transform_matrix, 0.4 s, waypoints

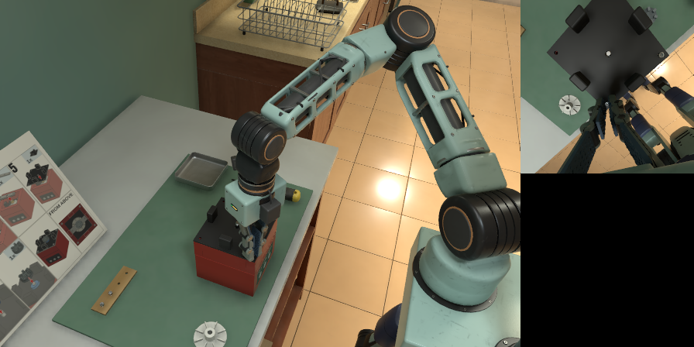R 405 65 164, 0 0 -100, -48 -88 0, 7. Base. Camera 223 575 855, 24 -70 -67, -93 -36 5
matrix: 0.880 -0.475 0.003 0.405 -0.475 -0.880 -0.001 0.065 0.003 0.000 -1.000 0.164; gripper: 0.007
base: 0.000 0.000 0.000

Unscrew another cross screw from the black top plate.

matrix: 0.894 0.448 0.004 0.404 0.448 -0.894 0.001 0.065 0.004 0.001 -1.000 0.164; gripper: 0.000
